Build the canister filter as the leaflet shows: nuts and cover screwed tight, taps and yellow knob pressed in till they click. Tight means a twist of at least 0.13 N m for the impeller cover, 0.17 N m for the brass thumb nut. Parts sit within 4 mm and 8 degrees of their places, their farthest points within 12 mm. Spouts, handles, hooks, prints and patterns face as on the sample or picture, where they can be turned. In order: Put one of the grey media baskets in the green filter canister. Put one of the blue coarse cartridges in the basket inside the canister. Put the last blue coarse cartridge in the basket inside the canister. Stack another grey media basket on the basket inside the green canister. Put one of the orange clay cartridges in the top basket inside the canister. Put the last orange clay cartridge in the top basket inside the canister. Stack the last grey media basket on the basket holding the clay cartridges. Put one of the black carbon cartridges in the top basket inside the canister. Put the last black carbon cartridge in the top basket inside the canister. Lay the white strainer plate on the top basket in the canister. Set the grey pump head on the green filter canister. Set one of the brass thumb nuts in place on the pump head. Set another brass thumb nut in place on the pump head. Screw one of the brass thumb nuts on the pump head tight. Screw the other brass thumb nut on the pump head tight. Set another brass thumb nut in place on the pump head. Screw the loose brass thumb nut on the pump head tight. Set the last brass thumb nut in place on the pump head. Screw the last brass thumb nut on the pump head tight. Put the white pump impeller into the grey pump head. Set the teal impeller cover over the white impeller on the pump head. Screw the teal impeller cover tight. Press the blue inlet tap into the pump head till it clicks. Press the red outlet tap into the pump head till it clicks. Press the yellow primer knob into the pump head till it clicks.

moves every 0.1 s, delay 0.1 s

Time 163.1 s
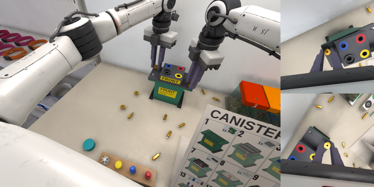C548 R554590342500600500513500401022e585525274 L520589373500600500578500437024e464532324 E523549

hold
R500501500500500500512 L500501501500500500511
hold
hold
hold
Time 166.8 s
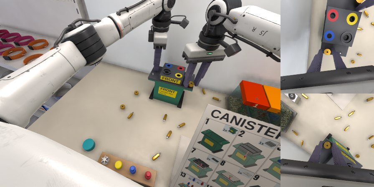C548 R554589342500600500401500486034e585527274 L520589373500600500506500400035e466536323 E523549

hold
hold
R500500500500500500466 L500500500500500500465
hold
hold
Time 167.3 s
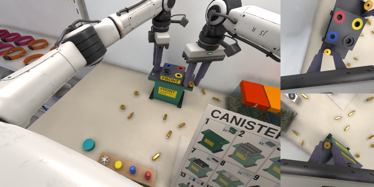C548 R554589342500600500401500486034e585527274 L520589373500600500511500401033e466536323 E523549

hold
hold
hold
R500500500500512500500 L500500501501512500500
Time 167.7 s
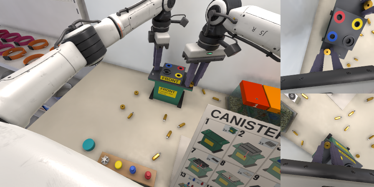C548 R554589342500600500401500486022e585527274 L520589373500600499510499401024e466536323 E523549

R500500500500534500500 L500500501501533500500
R500500500500549500500 L500500501500547500500
R500500500500553500500 L500500501500551500500e498495500
R500500500501553500500 L500500501500552500500
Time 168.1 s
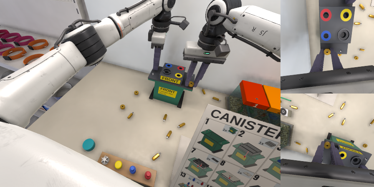C548 R555589342500600500408500540022e585527274 L520589373500600500459500409024e465535323 E523549

R500500500501553500500 L500500501500552500500
R500500500500553501500 L500500501500551500500
R500500500500554501500 L500500500500551500500
R500500500501554500500 L500500500500552500500
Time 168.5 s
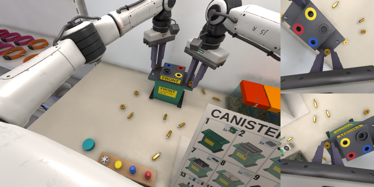C548 R555589342500600500465500594022e585527274 L520589373500600500407500464024e466534323 E523549

R500500500501553500500 L500500500500552500500e499497501
R500500500501553501500 L500500500500552500500
R499500500501554501500 L500500500500552500500
R499500500501554500500 L500500500500551500500
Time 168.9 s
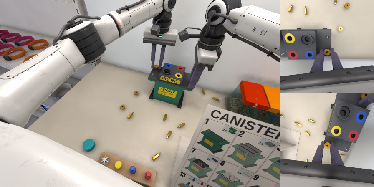C548 R555590342500600500545500589022e586527274 L520589373500600500409500542024e465534323 E523549

R499500500500553500500 L500500500500551500500
R499500500501553500500 L500500500500552500500e499497501
R499500500501553500500 L500500500500552500500
R499500500500554500500 L500500500500552500500
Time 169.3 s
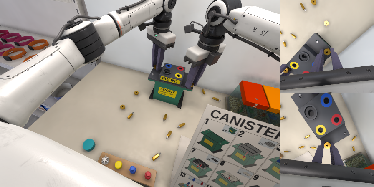C548 R554590342500600500596500529022e586527274 L520590373500600500465500594024e465534323 E523549

R499500500500554500500 L500500500500552500500
R499500501501553500500 L500500500500552500500
R499500501501553500500 L500500500500551500500
R499500501501553501500e500499501 L499500500500551500500e500496500
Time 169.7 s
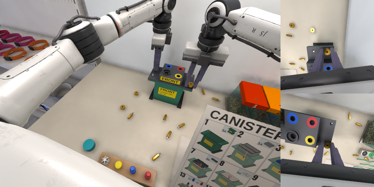C548 R554590342500600500581500441022e586526274 L520590373500600500551500586024e464534324 E523549

R499500501501554501500 L499500500500552500500
R500500501501554501500 L499500500500552500500
R500500501500553501500 L500500500500552500500
R500500501500553500500 L500500501500552500500
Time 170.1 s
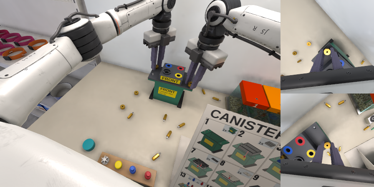C548 R554590342500600500523500403022e585525274 L520589372500600500594500534024e464533324 E523549

R500500501501554500500e499499501 L500500501500551500500e500496500
R500500501501554500500 L499500501500551500500
R500500501501553500500 L500500501500552500500
R500500501501541500500 L500500501500540500500
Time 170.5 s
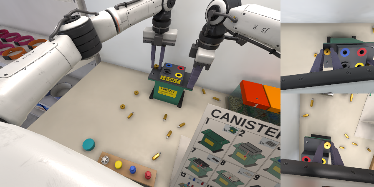C548 R554589342500600500445500417022e585524274 L520589372500600500590500457024e464532324 E523549

R500500501500520500500 L500500501501519500500
hold
hold
L500500501500500500500
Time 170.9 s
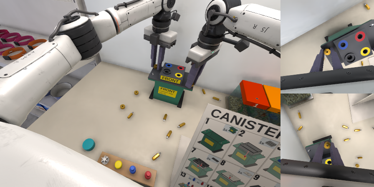C548 R554589342500600500424500435022e585524274 L520589373500600500576500435024e464532324 E523549

hold
R500500500500499500512 L500500501500500500511
hold
hold
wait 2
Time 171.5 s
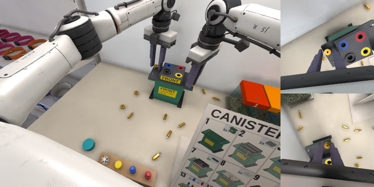C548 R554589342500600500424500435034e585524274 L520589373500600500576500435035e464532324 E523549

R500500500
R500500500500489500500 L500500499500488500500
R500500500500468500500 L500500499500467500500
R500500500500453500500 L500500500500453500500
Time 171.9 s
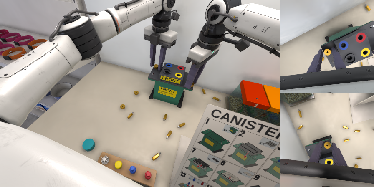C548 R554589342500600500434500425034e585524274 L520589373500600500584500446035e464532324 E523549

R500500499500449500500 L501501500500449500500e501498500
R500501499500449500500 L501501500500449500500
R500501500500448500500 L500500500500449500500
R500500500500448500500 L500500500500449500500
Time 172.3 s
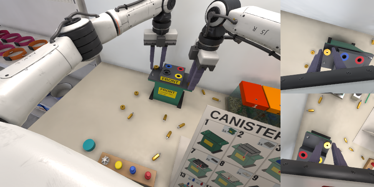C548 R554591342500600500515500401034e586526274 L520590373500600500596500530035e464533324 E523549

R500499500500449500500 L501500500500449500500
R501500499500449499500 L500500500500448500500
R501500500500449499500e500500500 L500500500500448500500e502498499
R500500500500449500500 L500500500500449500500
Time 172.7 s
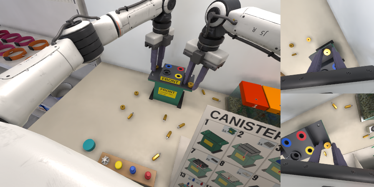C548 R554590342500600500574500433034e586526274 L520590373500600500555500584035e464534323 E523549

R500500500500448500500 L500500500500449500500
R500500500500448500500 L500500500499448500500
R500500500500449500500 L500500500499448500500
R501500500500449500500 L500500500500449500500
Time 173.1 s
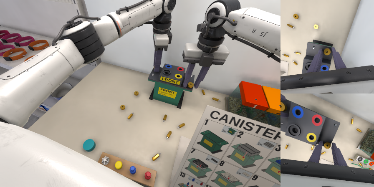C548 R554590342500600500600500505034e586527274 L520590373500600500480500598035e465535323 E523549

R501500500500448500500 L499500501500449500500e499499501
R500500500500448500500 L499500501500449500500
R500500500500449499500 L499500501500448500500
R500500500500449499500 L500500499500448500500
